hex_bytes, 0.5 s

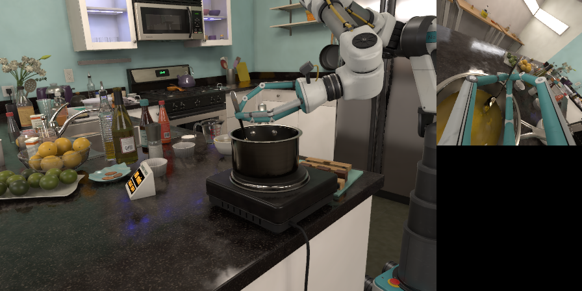R 44 142 752, -96 25 11, 8 -13 99, 0, tips 0 -8 198, 3 2 198, -3 2 199. Base. Camera 371, -2 28 96, 100 5 0

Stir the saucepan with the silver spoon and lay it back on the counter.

6FB7FA662846559807C37800800800800800800800800800800800800
